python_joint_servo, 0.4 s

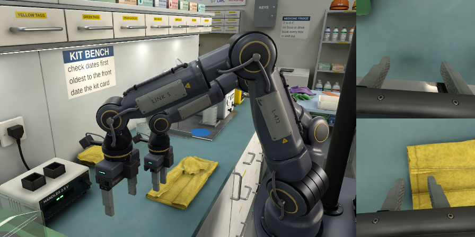R joints -50 66 -13 61 -3 67 43, 467 175 64, 0 0 -100, 3 -100 0, 37. L joints -21 24 -54 90 2 66 -27, 441 398 153, 0 0 -100, 3 -100 0, 80. Torso joints 529. Base. Camera 58 833 567, 44 -84 -33, -89 -46 1
right.servo_j([-0.869, 1.155, -0.228, 1.067, -0.051, 1.174, 0.742])
right.gripper.move(0.037)
left.servo_j([-0.373, 0.424, -0.935, 1.563, 0.029, 1.146, -0.465])
left.gripper.move(0.080)
torso.move(0.529)
base.move(0.000, 0.000, 0.000)

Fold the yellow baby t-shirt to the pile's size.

right.servo_j([-0.838, 1.179, -0.214, 1.010, -0.037, 1.226, 0.719])
left.servo_j([-0.451, 0.322, -0.960, 1.735, -0.015, 0.968, -0.429])
left.gripper.move(0.075)
